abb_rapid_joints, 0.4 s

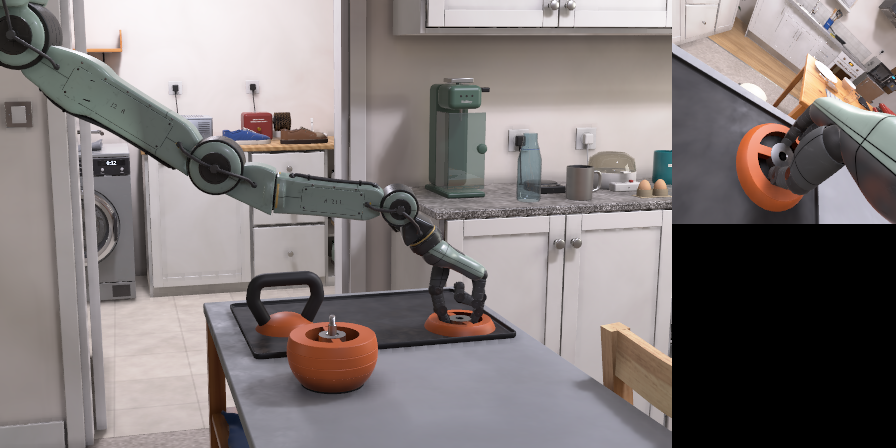R joints -3 50 34 4 -46 -6, 871 70 23, 1 1 -100, 99 13 1, 20, tips 20 30 148, 20 85 150, 8 52 78, -13 49 70. Torso joints 706. Camera 654 -1639 529, -1 98 -18, 100 1 0
MoveAbsJ [-2.9,49.9,33.5,4.1,-45.8,-6.2], vmax, fine, tool0;
g_MoveTo 19.8;
Set_thumb [19.9,29.7,148.3];
Set_index [19.9,84.6,150.0];
Set_middle [8.3,52.4,77.8];
Set_ring [-13.3,49.4,70.0];
Set_torso [705.7];

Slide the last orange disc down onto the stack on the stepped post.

MoveAbsJ [-2.9,48.9,37.0,3.9,-48.1,-6.0], vmax, fine, tool0;
g_MoveTo 5.8;
Set_thumb [22.6,57.3,139.9];
Set_index [24.7,54.1,140.8];
Set_middle [8.3,53.9,75.6];
Set_ring [-13.3,52.1,67.4];
